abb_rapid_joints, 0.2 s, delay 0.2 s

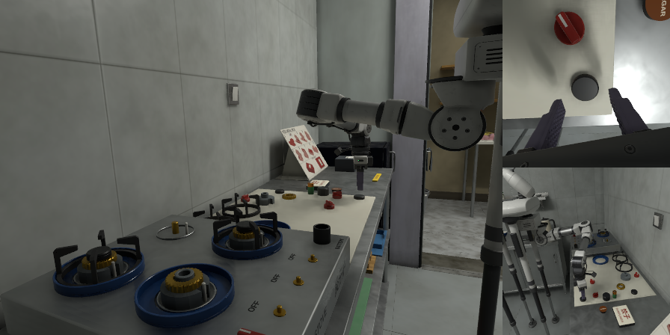R joints 6 101 103 106 83 75 -120, 504 -413 62, 0 0 -100, 18 -98 0, 58. Torso joints 683. Base. Camera 334 866 372, 44 -88 -18, -90 -44 -5
MoveAbsJ [6.3,101.1,102.8,105.8,82.5,74.9,-120.0], vmax, fine, tool0;
g_MoveTo 57.8;
Set_torso [683.4];
Set_base [0.0,0.0,0.0];

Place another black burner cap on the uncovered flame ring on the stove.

MoveAbsJ [6.3,100.1,104.2,105.8,84.0,73.7,-120.2], vmax, fine, tool0;
Set_base [0.0,-0.1,0.0];
